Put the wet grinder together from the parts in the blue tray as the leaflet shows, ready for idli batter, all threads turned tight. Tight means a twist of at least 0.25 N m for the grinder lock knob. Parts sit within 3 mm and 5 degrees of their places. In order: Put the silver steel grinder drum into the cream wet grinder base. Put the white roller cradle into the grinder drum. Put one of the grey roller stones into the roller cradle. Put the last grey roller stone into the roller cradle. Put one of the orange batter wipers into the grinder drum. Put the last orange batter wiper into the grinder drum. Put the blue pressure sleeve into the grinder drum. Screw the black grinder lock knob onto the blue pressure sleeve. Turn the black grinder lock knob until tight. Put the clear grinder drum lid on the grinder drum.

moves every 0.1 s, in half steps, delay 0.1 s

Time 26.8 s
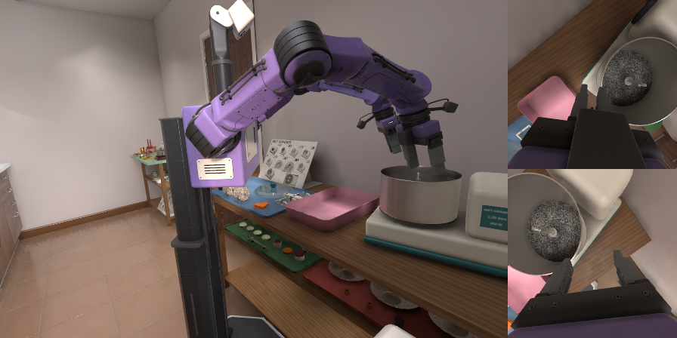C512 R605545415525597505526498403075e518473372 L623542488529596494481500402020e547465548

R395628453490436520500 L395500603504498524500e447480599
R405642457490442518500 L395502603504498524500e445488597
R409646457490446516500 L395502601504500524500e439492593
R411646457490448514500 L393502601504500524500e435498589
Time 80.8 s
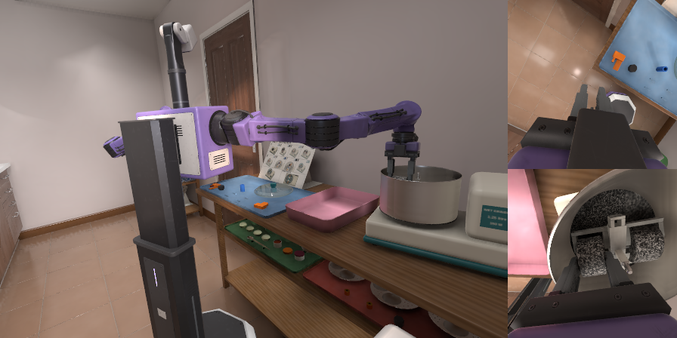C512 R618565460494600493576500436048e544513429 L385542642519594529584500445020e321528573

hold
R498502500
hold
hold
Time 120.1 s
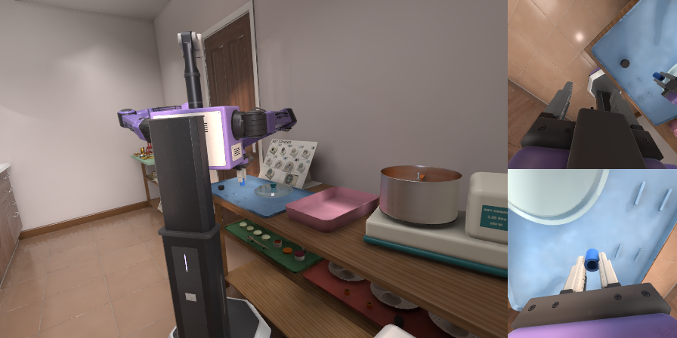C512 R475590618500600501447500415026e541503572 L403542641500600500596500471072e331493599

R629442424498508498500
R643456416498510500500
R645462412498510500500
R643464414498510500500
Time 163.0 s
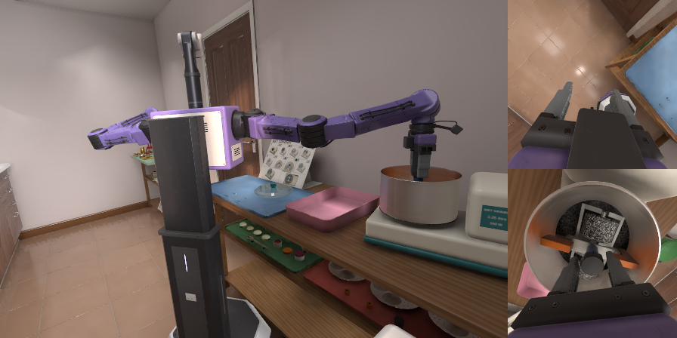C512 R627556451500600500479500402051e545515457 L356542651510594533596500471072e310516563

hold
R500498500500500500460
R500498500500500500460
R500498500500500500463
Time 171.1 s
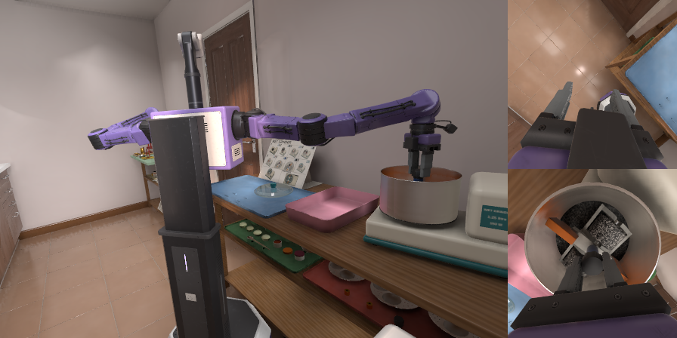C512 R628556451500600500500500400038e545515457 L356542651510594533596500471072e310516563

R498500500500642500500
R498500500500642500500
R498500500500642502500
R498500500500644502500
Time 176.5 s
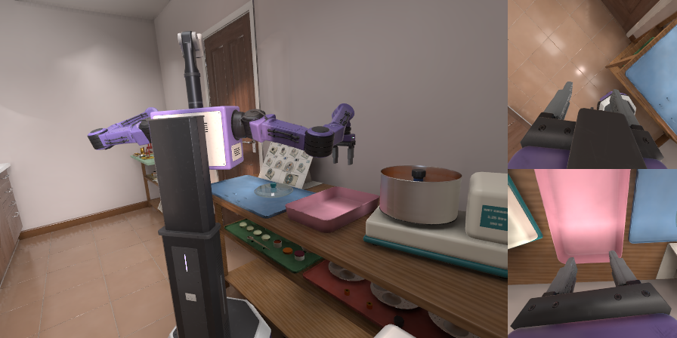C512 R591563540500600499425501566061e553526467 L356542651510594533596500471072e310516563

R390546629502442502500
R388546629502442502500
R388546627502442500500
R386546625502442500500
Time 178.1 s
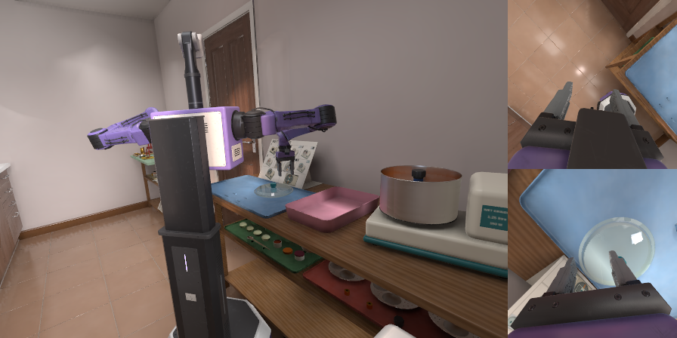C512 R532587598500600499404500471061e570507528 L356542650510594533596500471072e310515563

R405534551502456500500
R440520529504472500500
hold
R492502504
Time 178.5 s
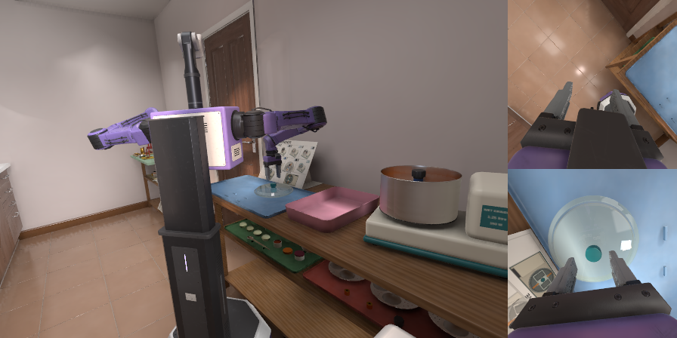C512 R519592605501600500412500453061e566508541 L356542651510594533596500471072e310515563

hold
hold
hold
hold
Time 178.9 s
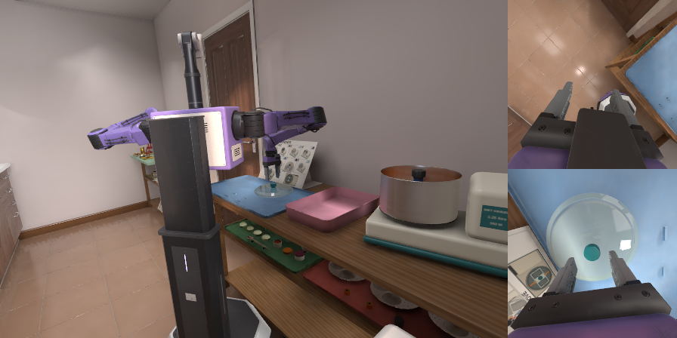C512 R519592605500600501412501452061e566508541 L356542651510594533596500471072e310515563

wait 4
R502500500
hold
hold
hold
R500514500498500500500
R500528500
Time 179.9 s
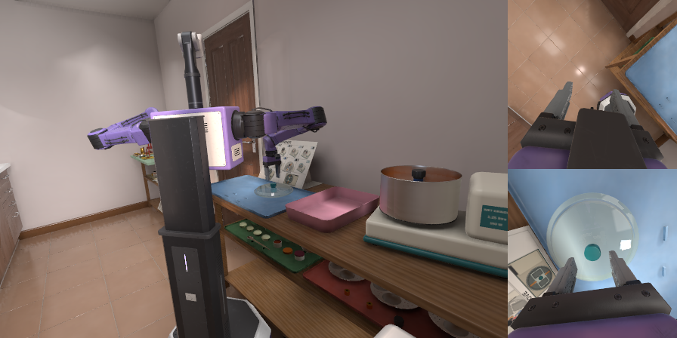C512 R519592605500600501412501452061e566508541 L356542651510594533596500471072e310515563

R500544500
R502550500
R502548500500500502500
R500540500
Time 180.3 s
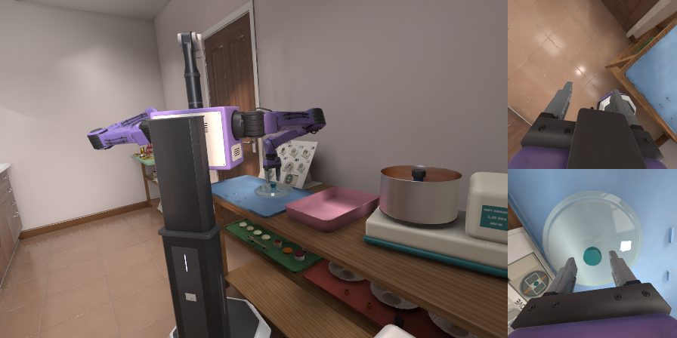C512 R519599605500600500412500452061e565511543 L356542651510594533596500471072e310515563

R500526500
hold
hold
hold
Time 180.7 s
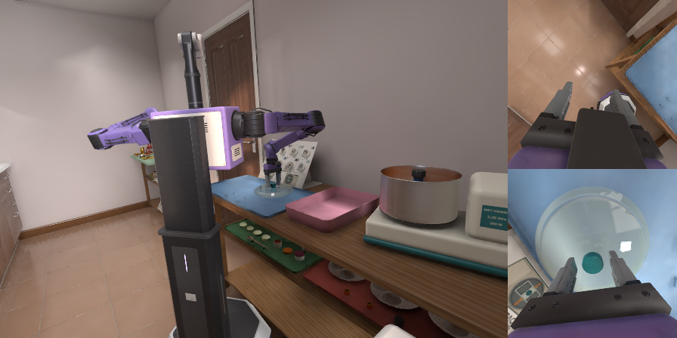C512 R519603605499600500412499452061e565513544 L356542651510594533596500471072e310515563

hold
R500500500500500500460
R500500500500500500460
R500500500500500500460
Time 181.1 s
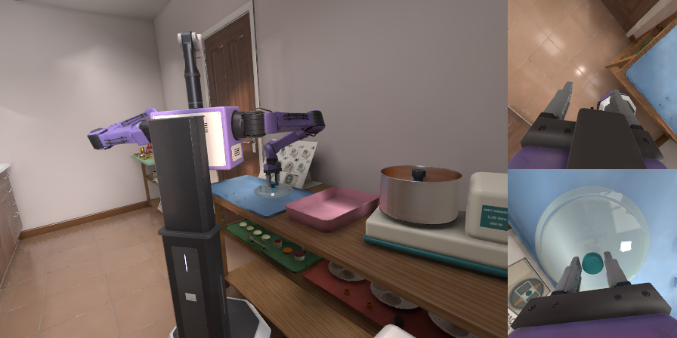C512 R519603605499600500412499452035e565513544 L356542651510594533596500471072e310515563

R500500500500500500490
R500500500500500500490
R500500500500500500490
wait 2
R502486498
R506462494
R526436474
R553422443
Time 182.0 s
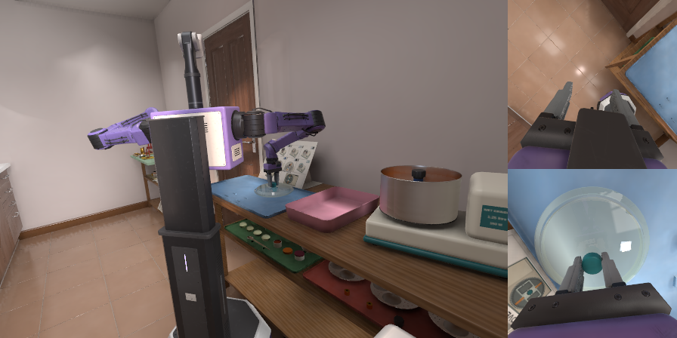C512 R520601605499600500412499452035e565512543 L356542651510594533596500471072e310515563

R581418411
R597422391
R605426381
R607430379
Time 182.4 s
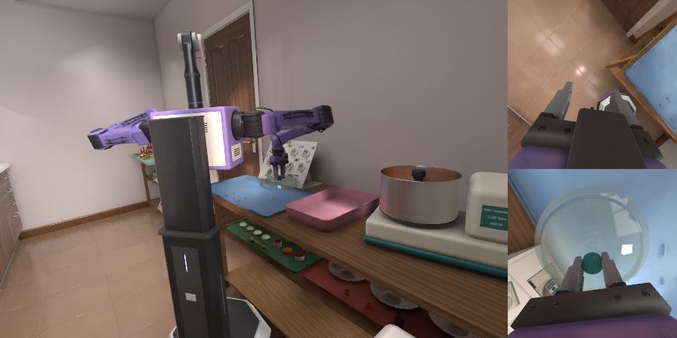C512 R532587591499600501412500452035e571507516 L356542651510594533596500471072e310515563

R607430379498500498500
R605430379e462538322
R605430379e446536341
R606432377e434530353
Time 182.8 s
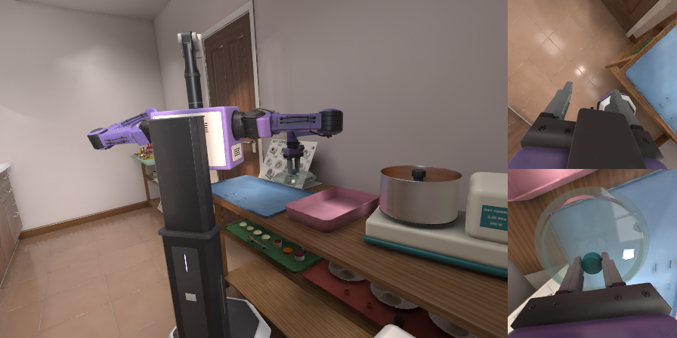C512 R549575571499600501412500452035e566514486 L356542651510594533596500471072e310515563

R608430377e428524371
R608430377498498500500e429508393
R606430375
R606430375
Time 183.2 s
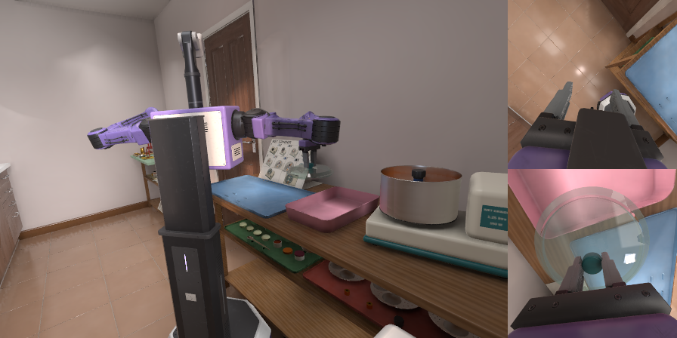C512 R567564551499600501413500451035e554516466 L356542650510594533596500471072e310515563

R606428375
R606428377
R606428377
R606428377
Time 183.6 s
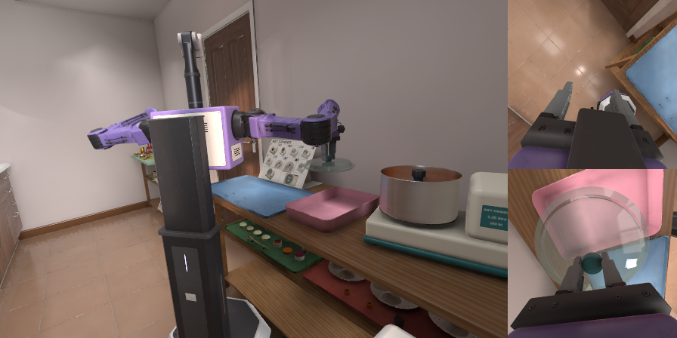C512 R583553531499600501413500451035e545513457 L356542650510594533596500471072e310515563

R606430375498500498500
R606434371
R602446365e484448490
R598458357e484450492
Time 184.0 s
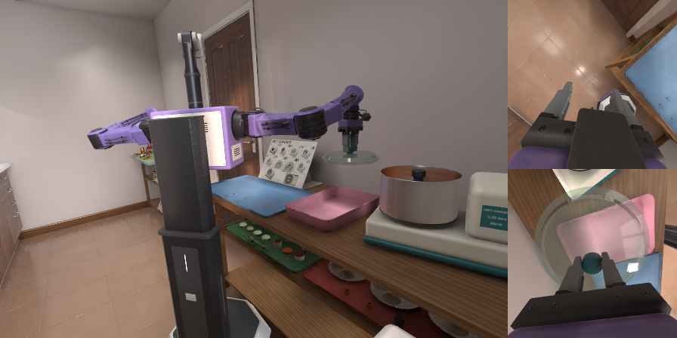C512 R600542511499600500413500451035e541505454 L356542651510594533596500471072e310515563

R590472351
R582482343
R572488337498498498500
R566492333
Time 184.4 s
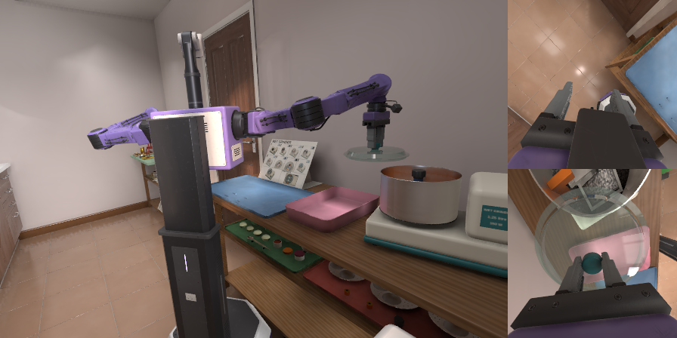C512 R615537487499600501413500451035e540499454 L356542651510594533596500471072e310515563

R562498333
R558502337
R548516363
R533534406
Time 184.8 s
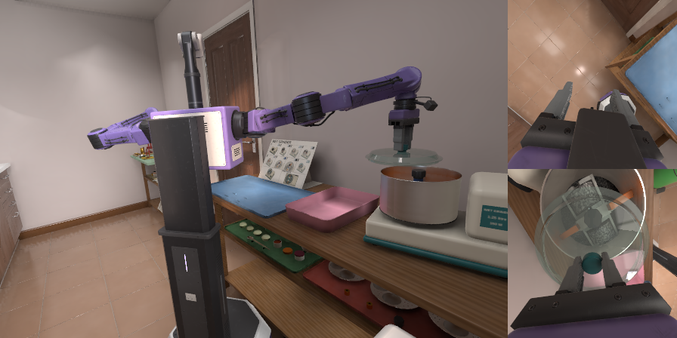C512 R624537460499600500413500450035e543497456 L356542650510594533596500471072e310515563

R517538450
R508528480
hold
R500502498500500500500
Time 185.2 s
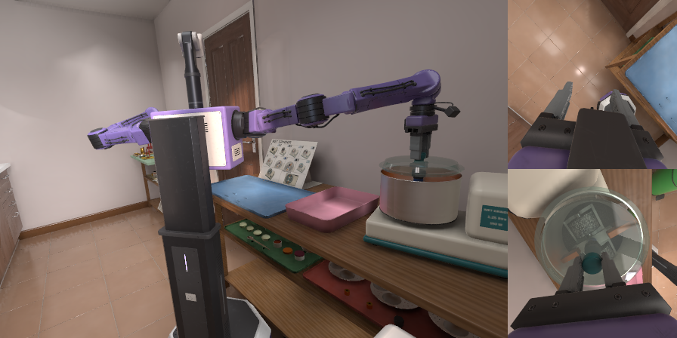C512 R628543451500600500413500450035e544499457 L356542650510594533596500471072e310515563

hold
hold
hold
hold
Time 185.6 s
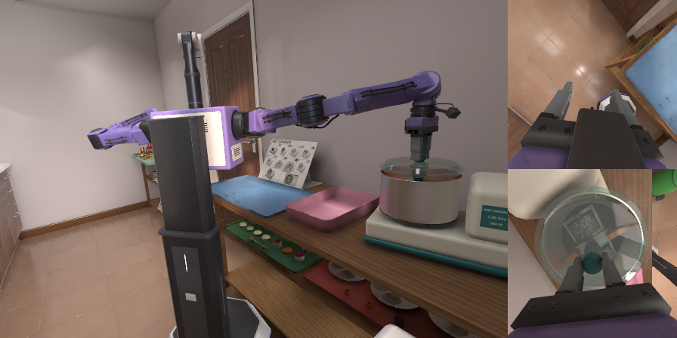C512 R627543451500600500413500450035e545499457 L356542650510594533596500471072e310515563

hold
hold
hold
hold
R498498498
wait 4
R498510500
R498522500
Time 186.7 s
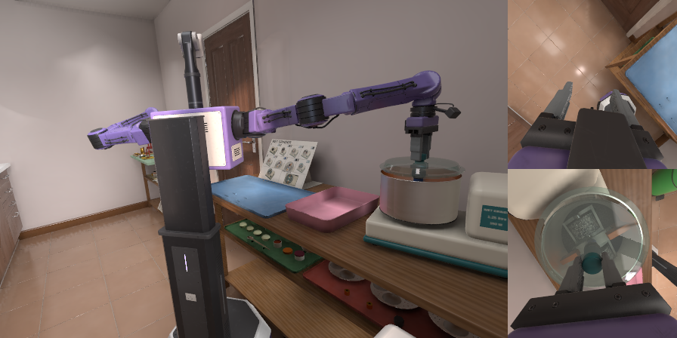C512 R627543451500600500413500450035e544499457 L356542650510594533596500471072e310515563

R498526500
R500522498
R500512500
R500506500
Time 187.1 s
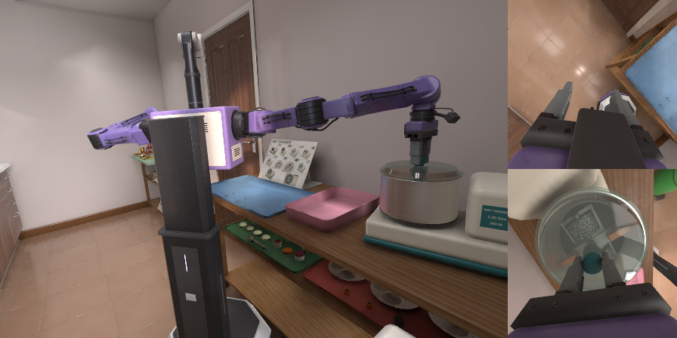C512 R627547450500600500413500450035e544501457 L356542650510594533596500471072e310515563

hold
hold
hold
R500502500500500500525
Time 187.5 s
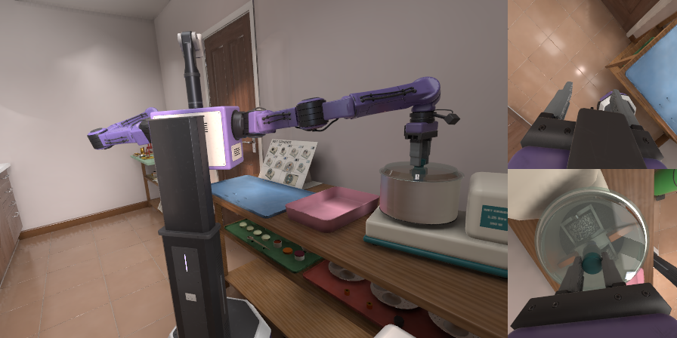C512 R627547450500600499413499450035e544501457 L356542651510594533596500471072e310515563

hold
hold
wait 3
R500496500
R500474500
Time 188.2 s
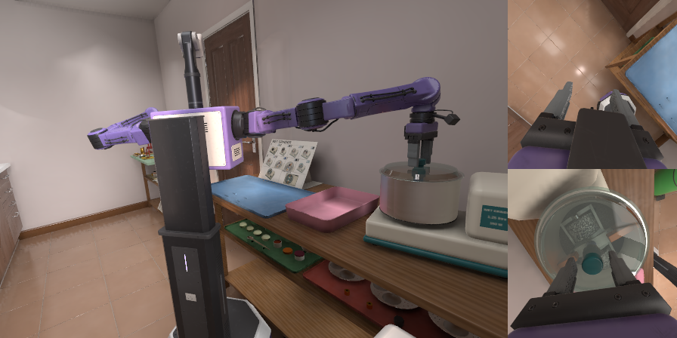C512 R627547450500600499413499450060e544502457 L356542650510594533596500471072e310515563

R498448504
R492420522
R483406548
R469414588
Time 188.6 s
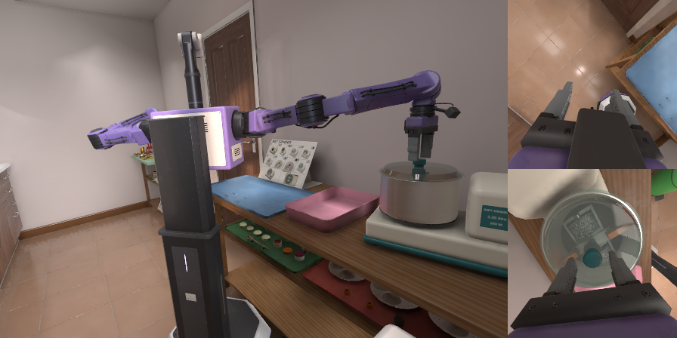C512 R627539452500600499413499450060e544496457 L356542650510594533596500471072e310515563

R459434623
R452454643
R452466645
R457476623e494494498
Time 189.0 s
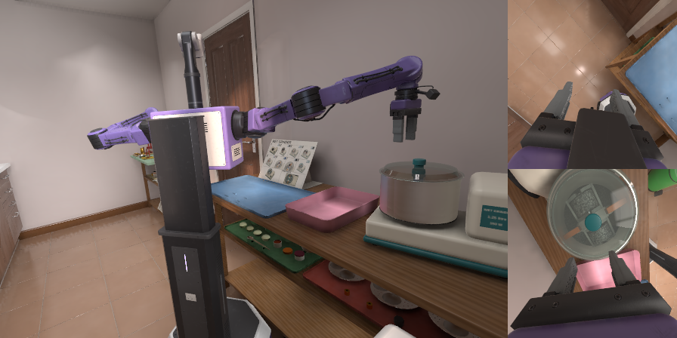C512 R622529468500600499413500450060e541493456 L356542650510594533596500471072e310515563

R467484592
R479490554
R490496526
hold
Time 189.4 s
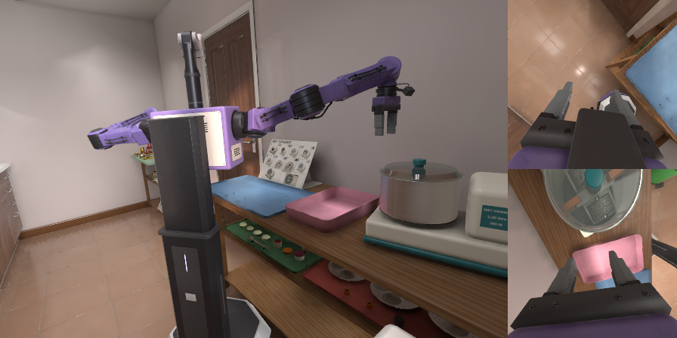C512 R615525486500600499413499450060e541492456 L356542651510594533596500471072e310515563

hold
hold
hold
hold
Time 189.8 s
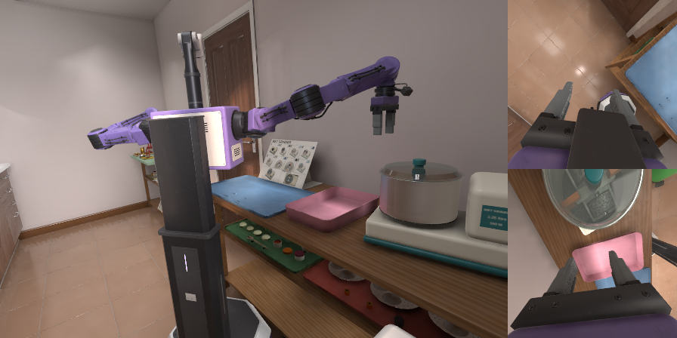C512 R615525486500600499413499450060e541492456 L356542650510594533596500471072e310515563

hold
hold
hold
hold
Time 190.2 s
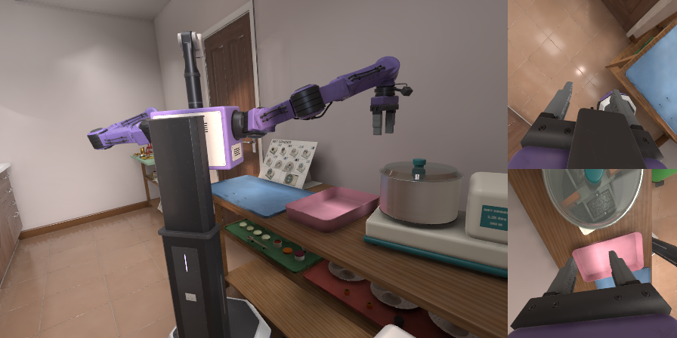C512 R615525486500600499413499450060e541492456 L356542650510594533596500471072e310515563

hold
hold
hold
hold
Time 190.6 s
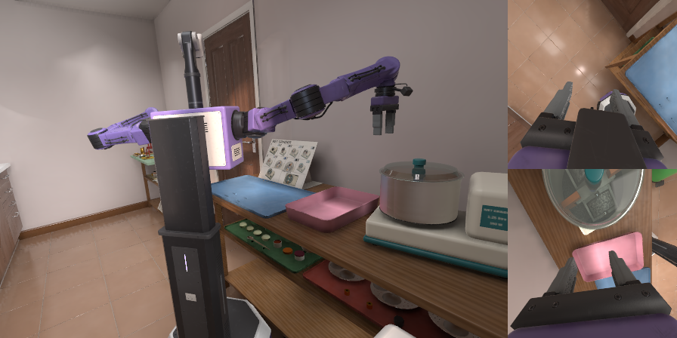C512 R615525486499600499413499450060e541492456 L356542650510594533596500471072e310515563

done
